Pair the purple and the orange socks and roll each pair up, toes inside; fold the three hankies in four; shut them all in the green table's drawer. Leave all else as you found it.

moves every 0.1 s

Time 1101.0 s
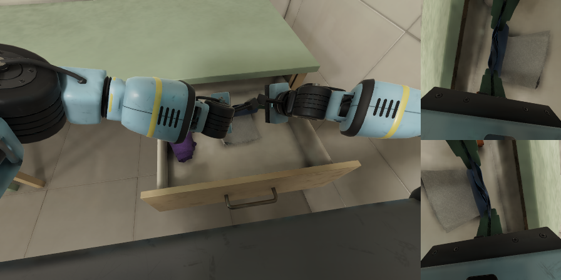C558 R531613357461567564490428569003e615554284 L505611351520566573511572432003e429539292 E492558

R501511491 L501511490e503503500
R501512490499500500500 L502511490498500500500e502505500
R501511490498500500500 L501512490497500500500
R502512489497500499500e501500499 L501512490497500500500
R502512490497500499500 L501512490497500500500
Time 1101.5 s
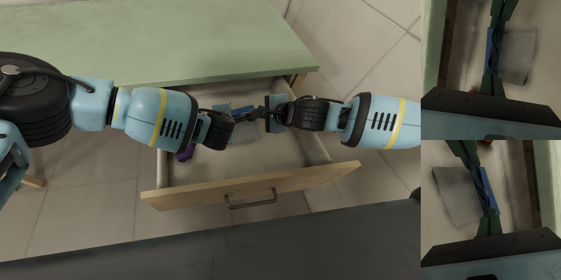C558 R532619352462569562490430571003e616556282 L506617346520568571511570430003e430542292 E492558

R502512490497500500500 L502512490496500500500
R501513490496500500500 L501512490
R501508494 L501508494498500500500
L500503498
hold
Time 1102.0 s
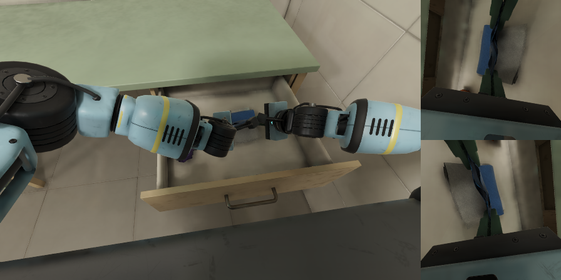C558 R532623348462571559490433574003e617557281 L507622342520571568511567427003e431545292 E492558

hold
R500501499 L500501499
R500503498499500500500 L500503498499500499500
R500504496 L500504497
R500505496499500500500 L500504496498500500500
R501505496498500499500 L500505496
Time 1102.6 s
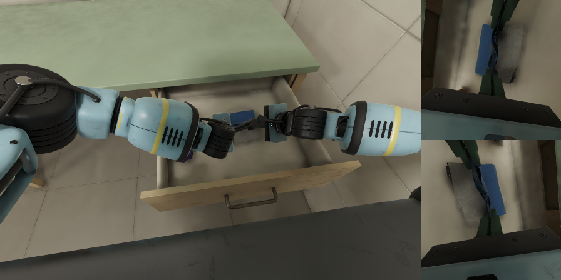C558 R532625347462572558490434574003e617558281 L507623341520571567511566426003e430546292 E492558

R501505497 L500505496498501500500
R500505497 L500505496
R500506496499500500500 L500505496498500500500
R501505496498500500500 L500505496
R501505497 L500505497498500500500
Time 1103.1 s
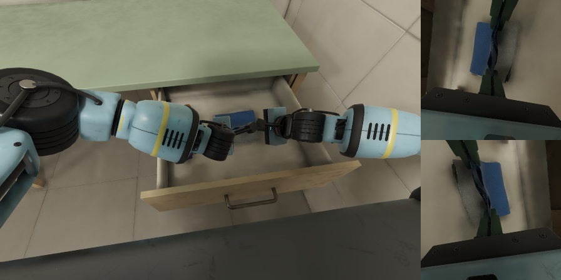C558 R533628345462574556489436576003e617558281 L507626339521574565511564424003e430547292 E492558

R500504497498500500500 L500505497
R500505497 L500505497498500499500
R501505497499500499500 L500505496
R501506496498500499500 L500505496498500500500
R501505496497500500500 L500506496497500500500
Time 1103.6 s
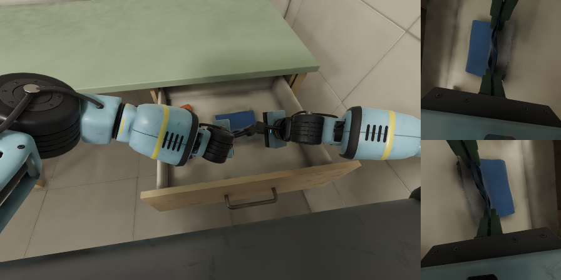C558 R533630343463575555489438578003e616559281 L507628337521575563511562422003e430549291 E492558

R501505497497501500500 L501506496497500500500e502499500
R501505497497501499500 L500505497497500500500e502499500
R501506497497500499500 L500505497497500500500e501500500
R500506497497500500500 L500506497497500499500
R500506497497500500500 L500506496497500500500
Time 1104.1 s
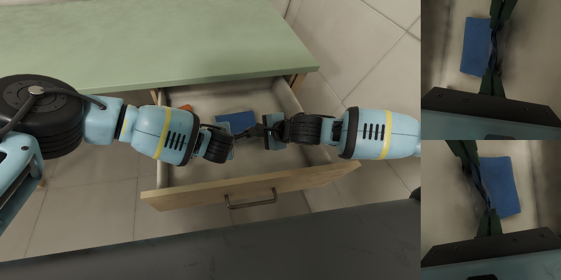C558 R533633341463578550489443581003e616559281 L508632335522578558511557419003e430549291 E492558

R501506497497500499500 L500505497497500500500
R501505497 L500505497497500500500
R500503498499500500500
R500501499499500500500 L500501499
hold
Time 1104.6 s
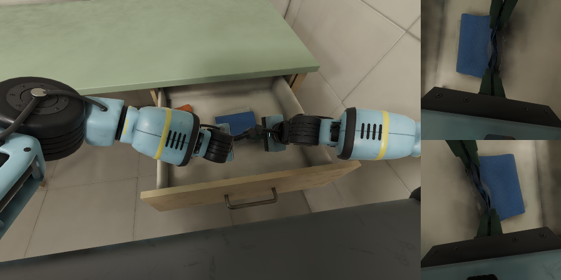C558 R533635340464580548488445583003e615560282 L508633334522580556512555417003e430550291 E492558

hold
R501499500499500500510 L500499499500500500510
R501497499499500500509 L500498499500500500509
R500496498 L500497499
R500496498500500500506 L500496498500500500506
